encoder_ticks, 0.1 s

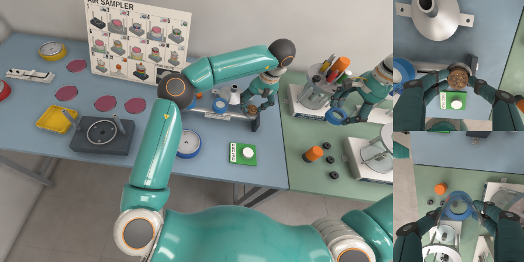R joints 162 88 -90 93 -63 115 -143, 480 -314 202, 1 -1 -100, 99 11 0, 50, tips 0 -34 145, 12 34 146, -12 32 146. L joints 151 30 -85 65 -65 97 -22, 538 -70 102, 0 0 -100, 0 -100 0, 34, tips 0 26 145, 12 -25 146, -12 -25 146. Torso joints 237. Base. Camera 73 134 658, 52 -1 -86, 10 -99 7
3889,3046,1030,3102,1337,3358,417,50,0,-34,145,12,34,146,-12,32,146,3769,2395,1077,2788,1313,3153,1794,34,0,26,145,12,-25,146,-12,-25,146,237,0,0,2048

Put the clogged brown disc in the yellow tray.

3889,3046,1030,3102,1337,3358,417,36,0,-9,137,12,16,142,-12,15,142,3778,2391,1082,2770,1317,3168,1787,18,0,18,143,12,-18,145,-12,-18,145,237,0,0,2048
